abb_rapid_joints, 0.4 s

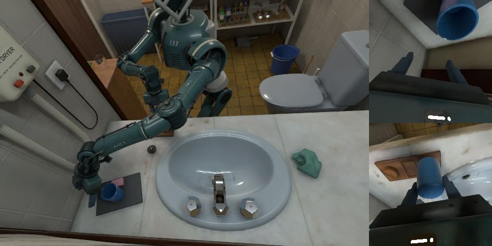R joints 75 -12 -76 96 65 -97 41, 315 185 129, 14 23 -96, -87 49 -1, 59. L joints 96 35 -106 50 79 -52 38, 732 382 148, 60 18 -78, -28 96 0, 83. Torso joints 340. Base. Camera 399 752 787, -19 -55 -81, -85 50 -15
T_ROB_R: MoveAbsJ [74.7,-12.2,-76.1,96.2,65.3,-97.1,41.3], vmax, fine, tool0;
T_ROB_R: g_MoveTo 59.0;
T_ROB_L: MoveAbsJ [96.3,35.5,-106.2,49.8,79.0,-51.5,38.5], vmax, fine, tool0;
T_ROB_L: g_MoveTo 82.9;
Set_torso [340.3];
Set_base [0.0,0.0,0.0];

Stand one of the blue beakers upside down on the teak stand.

T_ROB_R: MoveAbsJ [74.2,-13.1,-77.0,94.5,64.5,-96.0,40.6], vmax, fine, tool0;
T_ROB_R: g_MoveTo 57.2;
T_ROB_L: MoveAbsJ [96.8,39.4,-107.2,56.9,76.2,-51.2,42.7], vmax, fine, tool0;
Set_base [-0.1,0.2,0.0];
